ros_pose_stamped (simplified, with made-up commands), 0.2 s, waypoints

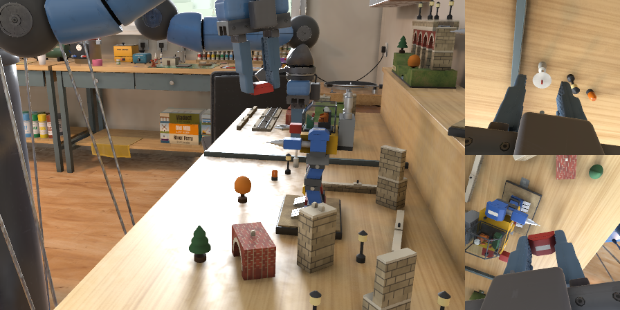R 440 -76 1049, 12 4 -99, -84 -53 -12, 31. L 478 290 886, 0 0 -100, -1 -100 0, 40. Base. Camera 540 -748 1138, -20 94 -29, 98 20 0
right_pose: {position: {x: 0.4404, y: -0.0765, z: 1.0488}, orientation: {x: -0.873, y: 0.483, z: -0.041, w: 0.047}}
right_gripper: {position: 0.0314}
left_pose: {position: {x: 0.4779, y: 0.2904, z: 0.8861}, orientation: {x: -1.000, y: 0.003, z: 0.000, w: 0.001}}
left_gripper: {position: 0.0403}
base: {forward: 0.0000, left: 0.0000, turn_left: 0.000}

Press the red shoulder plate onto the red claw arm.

right_pose: {position: {x: 0.4684, y: -0.0370, z: 1.0485}, orientation: {x: -0.830, y: 0.555, z: -0.026, w: 0.045}}
right_gripper: {position: 0.0000}
left_pose: {position: {x: 0.4778, y: 0.2905, z: 0.8861}, orientation: {x: -1.000, y: 0.003, z: 0.000, w: 0.000}}
base: {forward: 0.0002, left: 0.0000, turn_left: 0.000}
